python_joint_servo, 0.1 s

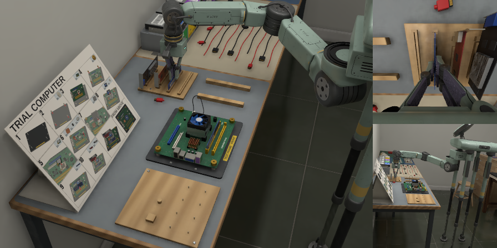R joints 55 96 -86 83 -84 94 -62, 791 -139 36, -1 0 -100, 100 -1 -1, 3. Torso joints 600. Base. Camera 302 1089 936, 26 -71 -65, -94 -33 -1
arm.servo_j([0.968, 1.677, -1.509, 1.443, -1.468, 1.649, -1.083])
arm.gripper.move(0.003)
torso.move(0.600)
base.move(0.000, 0.000, 0.000)

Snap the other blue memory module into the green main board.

arm.servo_j([0.967, 1.681, -1.506, 1.441, -1.464, 1.653, -1.083])
arm.gripper.move(0.000)
